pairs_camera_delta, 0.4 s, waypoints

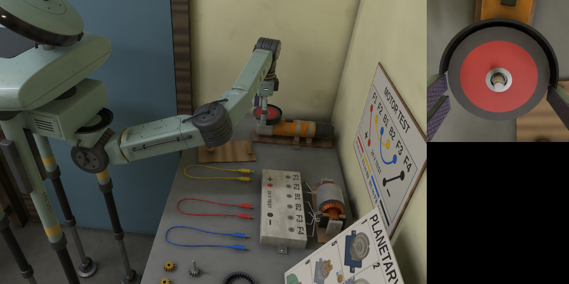R 176 -105 1282, -1 80 60, 0 60 -80, 108. Base. Camera 1633, 1 -80 -60

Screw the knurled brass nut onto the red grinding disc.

position x=-3 y=-21 z=-14 grip=-40 | base forward=+0 left=+0 turn_left=+0.0
